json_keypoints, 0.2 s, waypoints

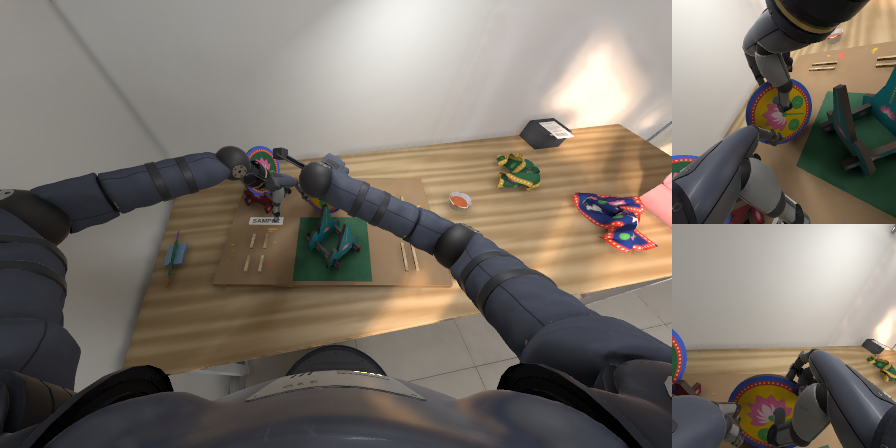R 619 35 146, 35 19 -92, 84 -49 22, 25, tips 16 18 107, 17 73 108, 6 44 74, -10 40 66, -22 39 60. L 554 133 93, -16 -7 -98, -77 63 8, 96, tips 15 12 123, 23 -106 124, 6 -109 124, -10 -40 66, -21 -39 60. Camera 122 0 616, 58 0 -82, 0 -100 0
{"right": {"points": [576.5, 11.9, 255.7, 599.7, 45.9, 140.7, 637.8, 23.5, 150.7], "thumb": [16.2, 17.9, 106.7], "index": [16.6, 72.9, 107.8], "middle": [6.4, 43.6, 74.1], "ring": [-10.0, 40.5, 65.9], "little": [-21.7, 39.5, 59.5]}, "left": {"points": [573.3, 140.7, 210.7, 509.4, 169.4, 97.4, 598.6, 95.9, 87.8], "thumb": [14.7, 12.3, 122.8], "index": [23.4, -105.8, 124.2], "middle": [6.2, -108.9, 124.4], "ring": [-9.7, -40.2, 66.2], "little": [-21.5, -38.8, 59.6]}}

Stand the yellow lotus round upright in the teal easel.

{"right": {"points": [568.2, 17.0, 255.7, 593.9, 50.3, 140.9, 632.7, 27.4, 152.4], "thumb": [16.2, 17.9, 106.6], "index": [16.6, 75.6, 107.8], "middle": [6.4, 43.7, 73.6], "ring": [-10.0, 40.5, 66.1], "little": [-21.6, 39.5, 59.3]}, "left": {"points": [604.3, 179.9, 252.4, 531.3, 197.4, 142.2, 613.7, 116.0, 135.8], "thumb": [14.7, 12.6, 123.3], "index": [24.0, -105.3, 123.8], "middle": [6.0, -106.5, 125.4], "ring": [-9.8, -40.1, 66.0], "little": [-21.3, -38.8, 59.6]}}
